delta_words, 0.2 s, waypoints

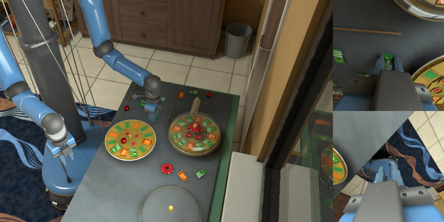R -394 1090 723, 0 100 0, -75 0 -66, 23. L -57 1188 1031, 0 100 0, -38 0 -93, 26. Base. Camera 1211, 0 74 67, 100 0 0

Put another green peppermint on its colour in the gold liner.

L left 1 up 24 near 2 ccw 1 close 2
